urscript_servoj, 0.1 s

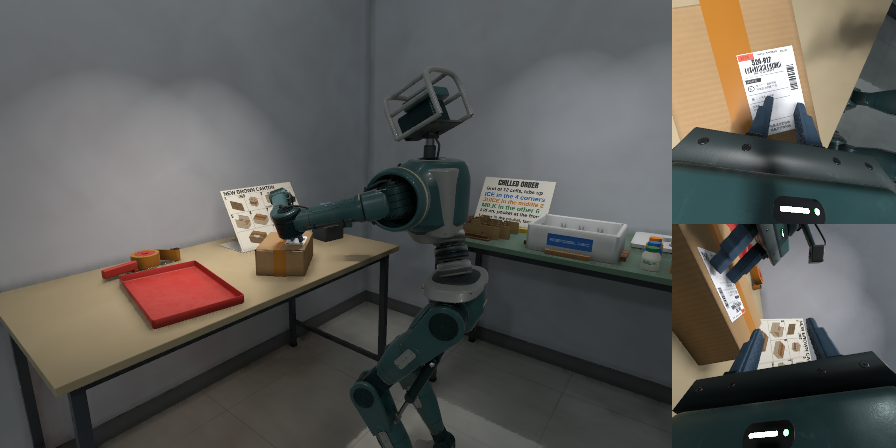R joints 84 58 -116 125 134 46 -148, 503 -116 201, 85 53 0, 0 1 100, 60. L joints 74 23 -74 76 -88 72 -40, 546 14 121, 2 -50 -87, -100 -4 0, 30. Torso joints 357. Base. Camera -368 1244 552, 50 -83 -24, -86 -51 0
servoj([1.4621, 1.0111, -2.0185, 2.1900, 2.3405, 0.7965, -2.5813]) # right
rq_move(116) # right
servoj([1.2925, 0.4042, -1.2856, 1.3217, -1.5357, 1.2586, -0.6992]) # left
rq_move(185) # left
set_torso([0.357])
set_base([0.000, 0.000, 0.0000])

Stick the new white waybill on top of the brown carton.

servoj([1.2893, 0.4486, -1.2800, 1.3720, -1.5293, 1.2658, -0.6913]) # left
set_base([0.000, 0.000, 0.0002])
